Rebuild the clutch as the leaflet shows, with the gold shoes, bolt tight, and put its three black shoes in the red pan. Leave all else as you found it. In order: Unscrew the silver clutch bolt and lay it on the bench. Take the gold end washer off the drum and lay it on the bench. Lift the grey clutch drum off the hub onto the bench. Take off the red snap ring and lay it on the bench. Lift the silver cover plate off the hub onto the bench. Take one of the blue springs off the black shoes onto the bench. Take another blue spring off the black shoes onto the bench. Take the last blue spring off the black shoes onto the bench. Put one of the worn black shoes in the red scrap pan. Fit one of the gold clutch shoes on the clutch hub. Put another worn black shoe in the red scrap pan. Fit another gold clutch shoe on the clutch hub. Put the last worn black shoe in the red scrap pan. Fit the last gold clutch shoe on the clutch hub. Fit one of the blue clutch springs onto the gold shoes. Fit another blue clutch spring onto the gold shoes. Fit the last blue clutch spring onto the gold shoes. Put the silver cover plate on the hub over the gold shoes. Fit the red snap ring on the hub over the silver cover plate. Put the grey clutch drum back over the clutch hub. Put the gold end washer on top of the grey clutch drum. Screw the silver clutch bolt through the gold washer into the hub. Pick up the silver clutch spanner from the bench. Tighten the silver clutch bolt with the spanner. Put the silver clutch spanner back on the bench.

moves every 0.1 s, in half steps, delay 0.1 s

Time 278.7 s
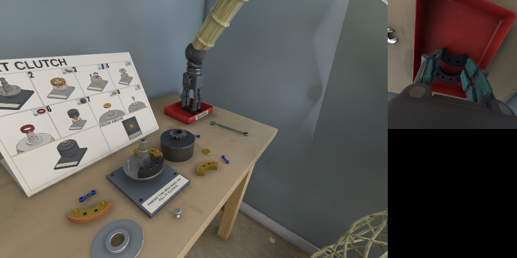C530 R506588451500600500422500562053e563440394

R503500500
hold
hold
hold
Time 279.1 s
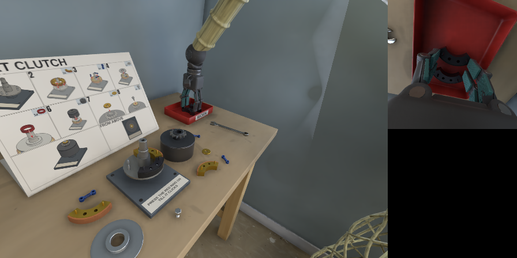C530 R506589451500600500422500562063e562441394

hold
hold
hold
R500498497
hold
